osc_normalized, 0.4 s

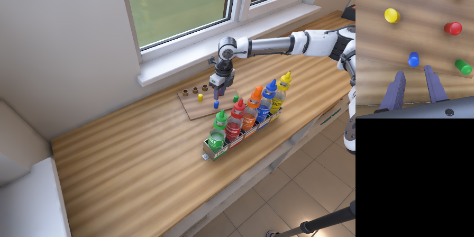R 717 -9 96, 0 1 -100, 25 -97 -1, 32. Base. Camera 248 426 661, 59 -28 -76, -47 -88 -4

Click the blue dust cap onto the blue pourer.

[0.025, 0.008, -0.075, 0.000, 0.000, 0.000, 0.42, 0.000, 0.000, 0.000]
